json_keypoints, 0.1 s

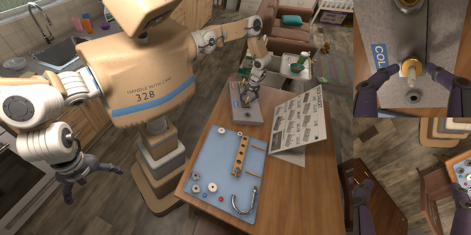R 296 -336 1163, 0 0 -100, 0 100 0, 126, tips 0 -74 146, 0 74 147. L 128 644 833, 0 0 -100, 65 76 0, 42, tips 0 30 146, 0 -29 147. Base. Camera 577 -229 1663, -55 35 -76, 56 83 -2
{"right": {"points": [296.2, -335.8, 1283.4, 296.0, -409.2, 1163.6, 295.9, -263.1, 1163.2], "thumb": [0.0, -74.4, 146.1], "index": [0.0, 73.7, 146.7]}, "left": {"points": [128.3, 644.4, 953.3, 148.4, 667.7, 833.2, 108.2, 620.6, 833.3], "thumb": [0.0, 29.5, 145.7], "index": [0.0, -29.0, 147.0]}, "base": [0.0, 0.0, 0.000]}

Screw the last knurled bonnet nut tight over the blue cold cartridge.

{"right": {"points": [296.1, -336.0, 1283.5, 295.9, -409.3, 1163.6, 295.8, -263.2, 1163.3], "index": [0.0, 73.6, 146.8]}, "left": {"points": [127.9, 643.6, 953.5, 134.7, 673.4, 833.5, 121.3, 613.0, 833.6], "thumb": [0.0, 29.6, 145.7], "index": [0.0, -29.3, 147.0]}, "base": [0.0, -0.1, 0.000]}
